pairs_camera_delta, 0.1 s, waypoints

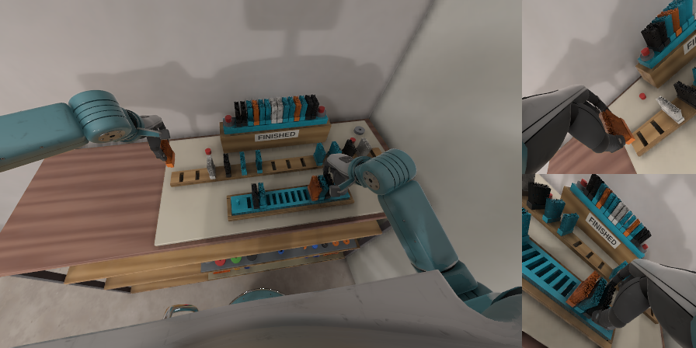R 202 24 589, -1 57 82, -14 -81 57, 31, tips 15 14 124, 16 77 125, 6 45 63. L -269 -71 559, 0 57 82, 15 81 -56, 29, tips 15 -17 124, 15 -76 125, 6 -45 63. Base. Camera 1369, 0 -57 -82

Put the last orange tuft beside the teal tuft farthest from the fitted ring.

R: position x=+0 y=+1 z=+0 rotation rx=+0.3 ry=-0.1 rz=-0.5 grip=+1 thumb thumb_x=+0 thumb_y=+0 thumb_z=+0 index index_x=+0 index_y=+1 index_z=+0 middle middle_x=+0 middle_y=+0 middle_z=+1 | L: position x=+0 y=+0 z=+1 rotation rx=+0.0 ry=-0.1 rz=+0.1 grip=-15 thumb thumb_x=+1 thumb_y=-16 thumb_z=-3 index index_x=+2 index_y=+16 index_z=-3 middle middle_x=+0 middle_y=+0 middle_z=+0 | base forward=+0 left=+0 turn_left=+0.0
